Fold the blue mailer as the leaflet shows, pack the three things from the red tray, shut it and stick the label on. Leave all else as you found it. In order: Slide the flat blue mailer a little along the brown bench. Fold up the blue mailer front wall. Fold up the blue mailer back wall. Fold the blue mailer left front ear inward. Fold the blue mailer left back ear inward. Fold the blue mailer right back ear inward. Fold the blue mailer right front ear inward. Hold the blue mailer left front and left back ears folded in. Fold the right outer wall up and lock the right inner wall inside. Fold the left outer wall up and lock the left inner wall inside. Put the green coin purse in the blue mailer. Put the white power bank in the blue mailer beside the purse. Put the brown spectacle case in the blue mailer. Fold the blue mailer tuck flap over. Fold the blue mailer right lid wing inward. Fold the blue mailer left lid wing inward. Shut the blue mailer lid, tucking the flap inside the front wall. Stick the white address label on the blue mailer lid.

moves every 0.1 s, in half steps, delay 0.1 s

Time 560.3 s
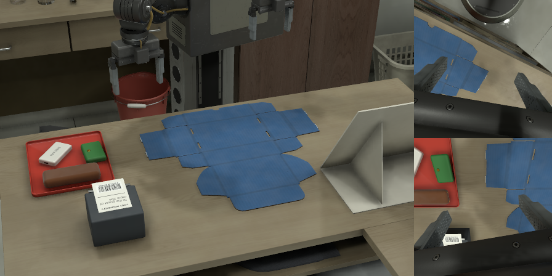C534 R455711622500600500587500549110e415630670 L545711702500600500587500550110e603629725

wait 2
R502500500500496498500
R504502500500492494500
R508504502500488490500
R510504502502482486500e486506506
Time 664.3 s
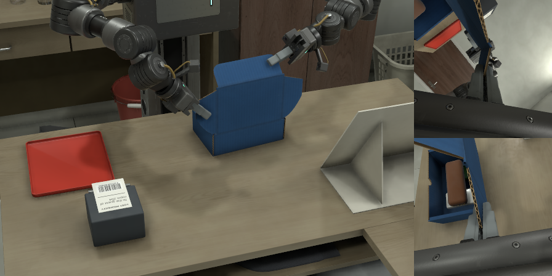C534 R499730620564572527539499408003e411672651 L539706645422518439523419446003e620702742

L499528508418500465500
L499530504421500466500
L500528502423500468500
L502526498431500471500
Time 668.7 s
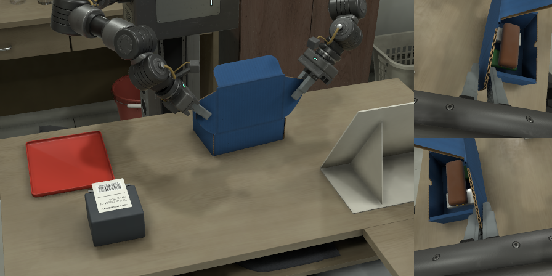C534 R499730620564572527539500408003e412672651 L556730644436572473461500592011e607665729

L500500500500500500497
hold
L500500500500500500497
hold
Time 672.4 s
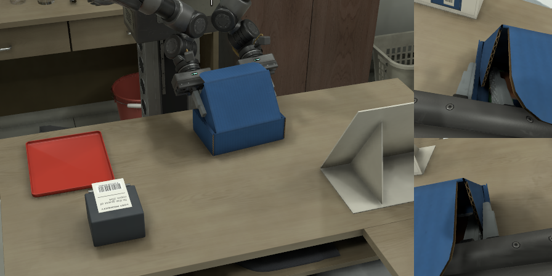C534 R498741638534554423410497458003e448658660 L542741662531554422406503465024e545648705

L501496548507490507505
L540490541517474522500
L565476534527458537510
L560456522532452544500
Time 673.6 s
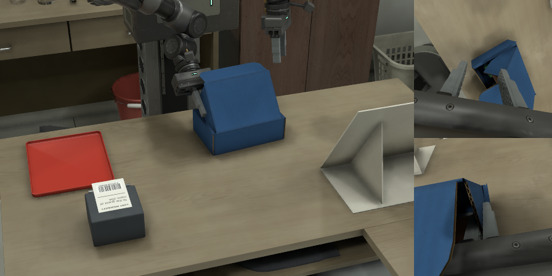C534 R498741638534554423410497458003e448658660 L549714670505599489472490405056e579629730

L448474463534452546505
L442480459532452546500
L431488453532452544505
L420498446532454544500
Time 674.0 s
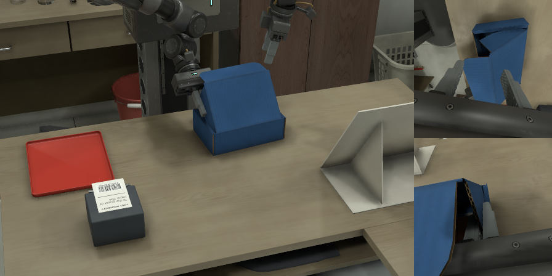C534 R498741638534554423410497458003e448658661 L538709663473596508505510401066e576636721

L405506438530454544504
L401512437528456543500
L408518446525462537500
L420526460520470528500
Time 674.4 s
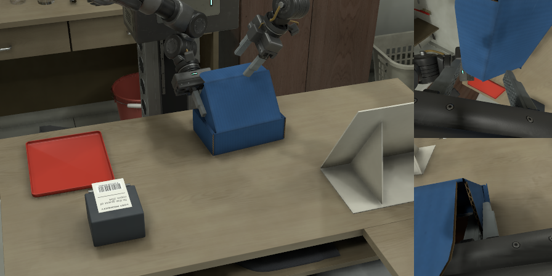C534 R498741638534554423410497458003e448658661 L520710651443581514529535411070e570651709

L437538478513480518500
L456548500505490509500
R500504500500500500521 L471544510501496504503
L487524508
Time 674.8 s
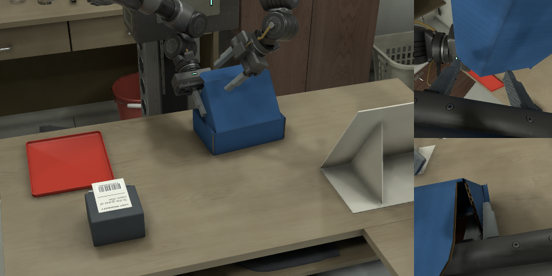C534 R498741638534554423410497458003e448658660 L508718648433573513534546418070e569665703

hold
hold
hold
hold
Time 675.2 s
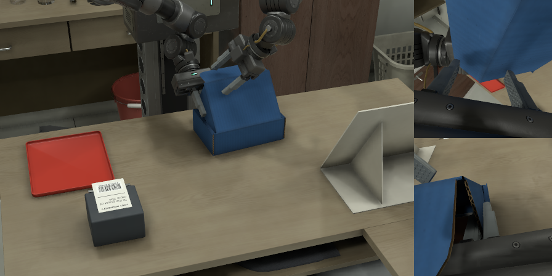C534 R498741638534554423410497458011e448658661 L507720648432573512535546418073e571668703

hold
hold
R496498513502500502500e507486507
R485496536506500503500e533456532
R477496556508500503500e555438551
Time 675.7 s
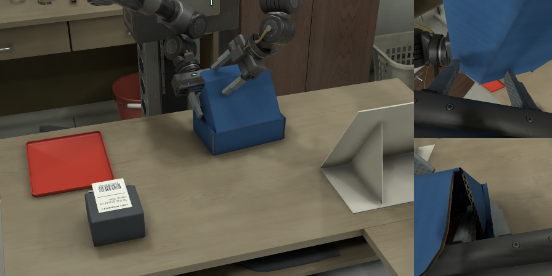C534 R498741638534555423410497458024e448658661 L507720648433573512535546418073e571668703

R475496556509500505500e556440555
R471498536512498502497e502452526
R460498505520494497500e395472472
R449496483525490491500e295504431
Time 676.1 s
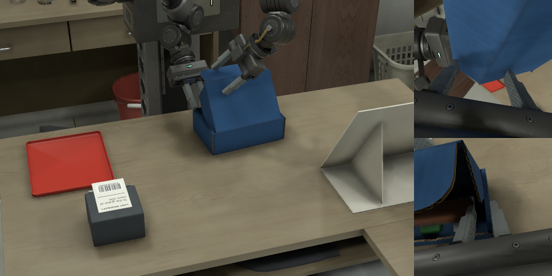C534 R493741648533560427410497457024e456647670 L507720648432573512534546418073e571668703

R453496468530486486497e236538427
R468500458536484481500e229572452
R485498450539482478497
R503504435547476475500
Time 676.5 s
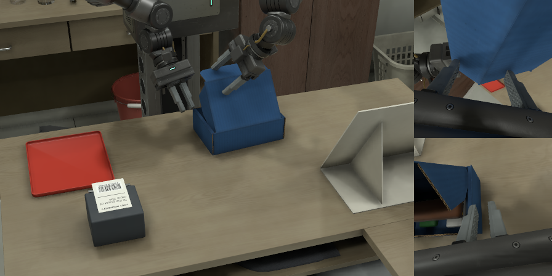C534 R485741643543570443414514451018e413652658 L507720648433573512535546418073e571668703

R517506421557472472497
R525510414560470468500
R529510415562470467497
R536516426562470467500
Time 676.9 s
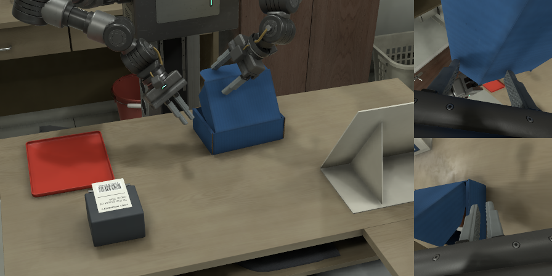C534 R488742629563575480428547449012e387669657 L507720648433573512535546418073e571668703

R544520439562472467497
R551528459558474470500
R557528472553476473500
R566526493541480478500
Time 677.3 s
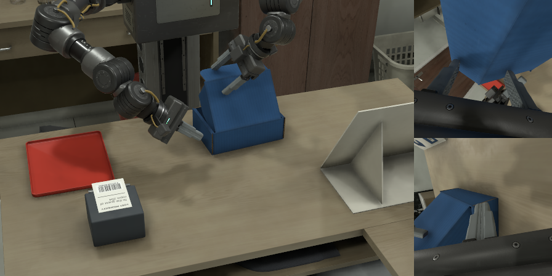C534 R496746616577559523450579464000e400685651 L507720648433573512535546418073e571668703

R578524510530486486500
R587518529517492492500
R591514542
R567510545
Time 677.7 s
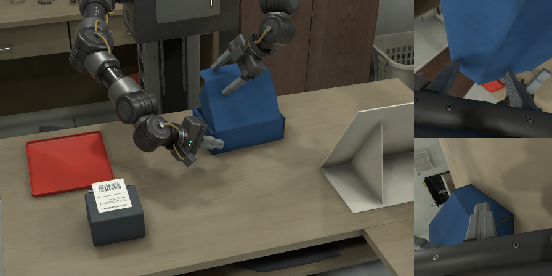C534 R511751618579543544463590479000e424699650 L507720648433573512535546418073e571668703

R538506541
R509504523
hold
hold
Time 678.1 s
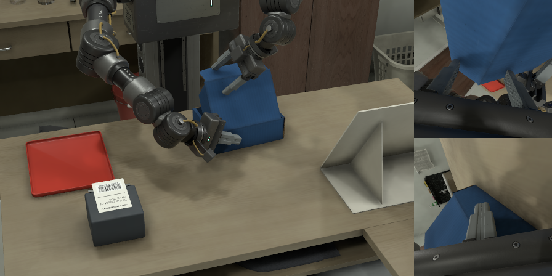C534 R520753625579542544463591479000e425701651 L507720648433573512535546418073e571668703

R500500500
hold
L499506506494500497497
L494520517476502489500e553510519
L491530525459502481500
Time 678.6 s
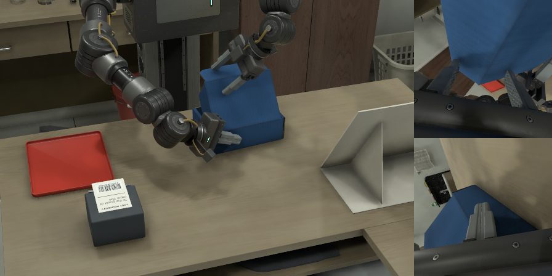C534 R520753625579542544463591479000e425701651 L507720648433573511535544417073e572668703

L491534525444502477497
L494534519438500476491
L495532511436500476500
L499528504440500476490
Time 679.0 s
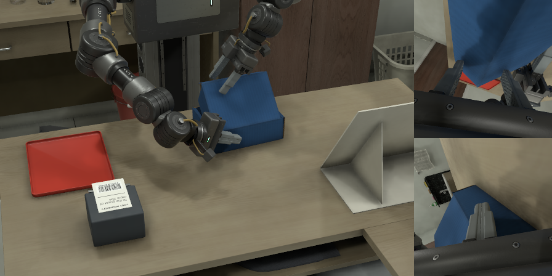C534 R520753626579542544463591479000e425701651 L505727653445582484538508408061e586672709

L500524498444500477492
L501522496449500479492
L503520495453500482500
L504520497461500483500e500510498
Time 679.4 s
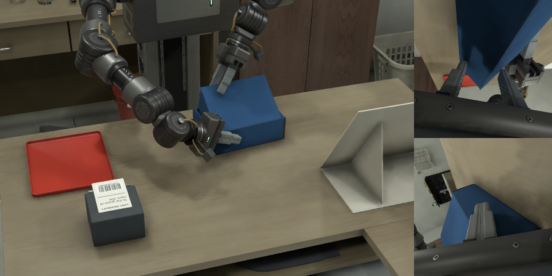C534 R520753626579542544463591479000e425701651 L505731653457577453536466413053e590674711

L500524502472500488497
L499526504481500493500
L499528506492500497497
L499522504
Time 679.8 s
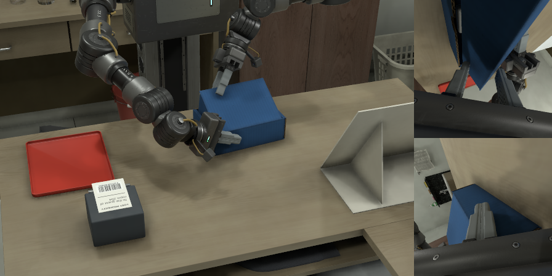C534 R520753625579542544463591479000e425701651 L505735654463568437532445423043e590677711

L500514502
hold
L502504498
hold
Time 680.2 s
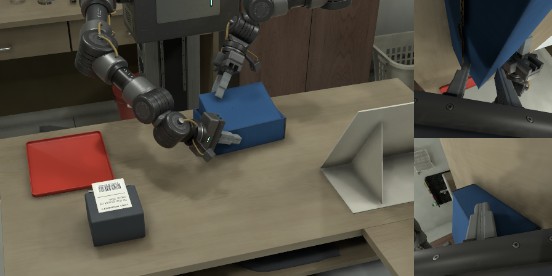C534 R520753625579542544463591479000e425701651 L504738655463567436532444423041e590679711

L502504498504498499517
L499510506525500509500
L494518517551500519500
L492522517556500523500
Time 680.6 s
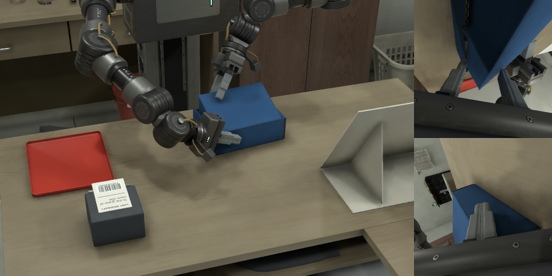C534 R520753625579542544463591479000e425701651 L504739656461572443533453418057e590679711

L494524513547500518500
L497524506532500512500
L499524504521500507500
L498522502511500505500e495508497
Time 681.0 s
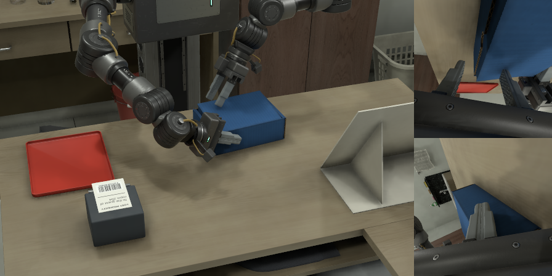C534 R520753626579542544463591479000e425701651 L503744658452580465537483409058e591682711

L500518502e498506498
L500510500502500500500
hold
hold
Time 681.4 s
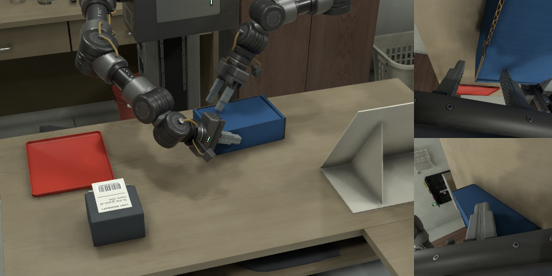C534 R520753626579542544463591479000e425700651 L503746658451581468537486408058e591683710

R470482474502506498500 L522468495503500495495
R438468448501512496507 L549440487507498491478
R413468439501522494500 L576436478514498484500
R408482450501528492508 L591460473519498477476
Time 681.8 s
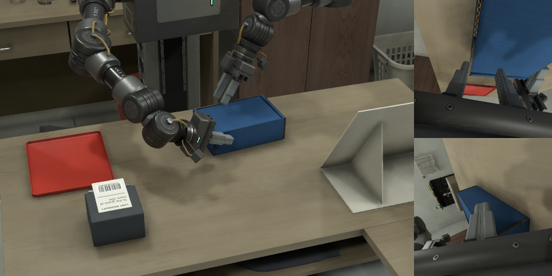C534 R513749619582541540464591482000e421699650 L509739657455584470538487408036e591678711

R403492453501536490500 L605474468523498475500
R400494451500538488504e372518523 L608478465525496472479
R398494451502538488500 L611476467526496470500e444432489
R399492453502538488503 L603476470523498473500e432428487
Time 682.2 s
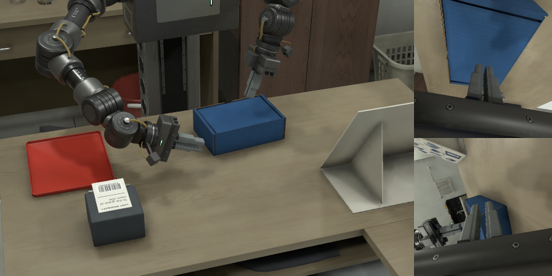C534 R493747609592534518467594491010e397702653 L530733650471594484538496408000e588666712

R399492453500538488500 L568482479514498482500e448450491
R397492451500540488503 L529492490
R397494453502538488500
R395494452502538488500
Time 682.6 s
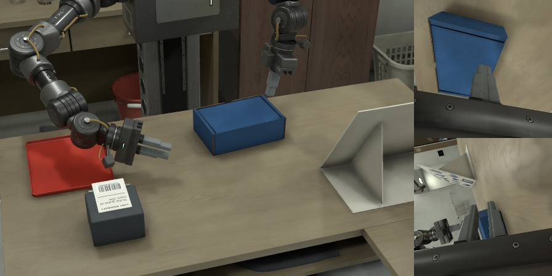C534 R472746599596527493473596500016e377706660 L541730647480598492539500408000e579656710

R395494452500538488500
R395494452500540488506 L500500500
R395494454502540488500
R395494454502538488500
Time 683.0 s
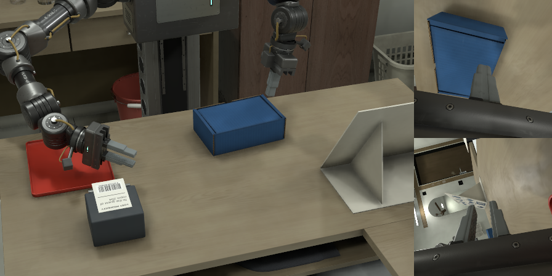C534 R451744589593519467483598507022e363710669 L542731647481598492539500408000e579656710

R395494454500538488500
R401496453500538488504e470506528
R434498448501532490500
R471500447501522492500
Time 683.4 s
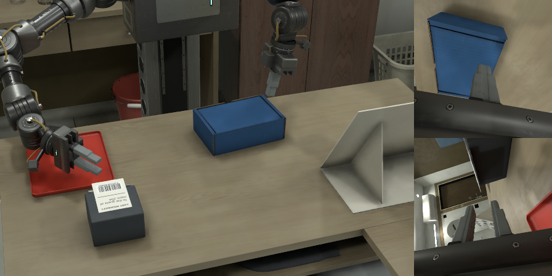C534 R430744580582512444493599512026e354712677 L542731647481598492539500408000e579656710

R499502464499512496500
hold
hold
hold
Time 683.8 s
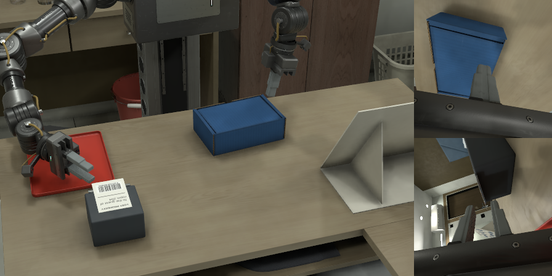C534 R429744574578510438497599512026e357714675 L542731647481598492539500408000e579656710

hold
R522502483
R542506466
R549506461
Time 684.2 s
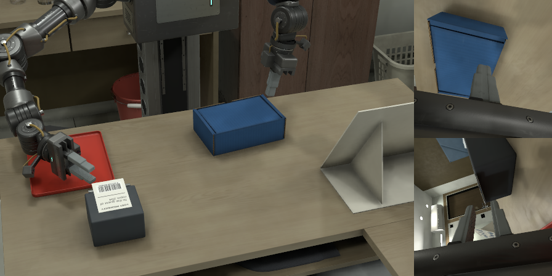C534 R431744572578510438497599511026e358714675 L541730647481598492539500408000e579656710

R538504469
R524502481
R513500490
R506500497
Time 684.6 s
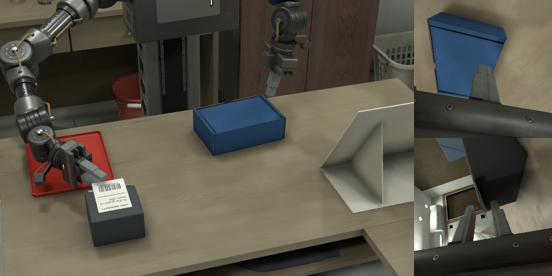C534 R438745566578510438497599511026e366717669 L542731647481598492539500408000e579656710

hold
hold
R500500500500500500497
hold
hold
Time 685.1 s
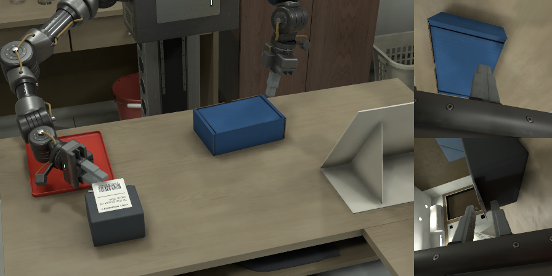C534 R439745566578510438497599512026e367717668 L542731647481598492539500408000e579656710

R500500500500500500497
hold
R500498500500500500497
hold
